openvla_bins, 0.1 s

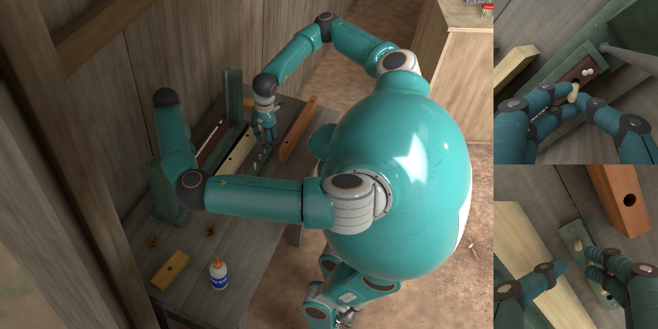R 53 -80 1509, 0 65 76, 63 59 -51, 18, tips 0 -18 146, 12 17 147, -12 17 147. L -195 -11 1356, 6 65 76, -94 30 -18, 0, tips 0 7 145, 12 -11 147, -12 -3 145. Base. Camera 1162, 0 -66 -75

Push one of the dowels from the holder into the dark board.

128 128 128 128 128 128 36 128 128 128 128 128 128 128 128 128 128 129 129 128 130 126 0 128 128 128 128 128 128 128 128 128 128 128 128
